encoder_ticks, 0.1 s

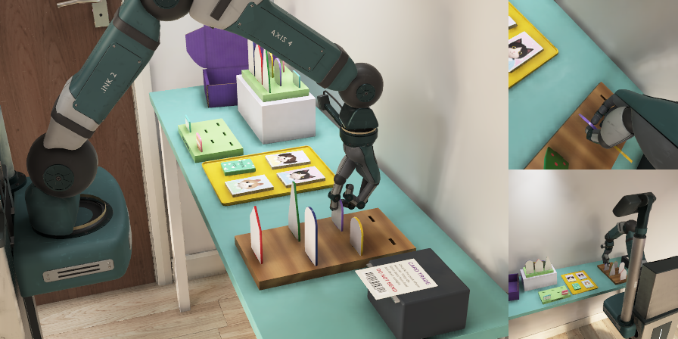R joints 10 29 97 54 -10, 523 -70 64, -60 -1 -80, 80 1 -60, 0, tips 15 46 120, 18 59 108, 6 44 74. Torso joints 478. Base. Camera 85 -1108 714, 24 86 -45, 96 -28 -4
2158,2379,3157,2658,1930,0,15,46,120,18,59,108,6,44,74,478,0,0,2048

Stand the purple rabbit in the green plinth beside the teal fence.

2158,2364,3148,2682,1930,0,17,53,117,18,57,108,6,44,74,478,0,0,2048
